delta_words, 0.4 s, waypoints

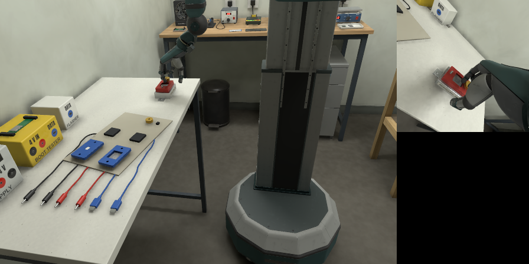R -134 426 1079, 0 100 0, -98 0 22, 31, tips 15 14 124, 15 78 125, 6 43 74. Base. Camera 1334, -4 53 85, 100 7 0

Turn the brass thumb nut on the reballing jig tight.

R right 9 up 1 away 35 cw 4 open 1t500500500i500502500m500500500 B500500501
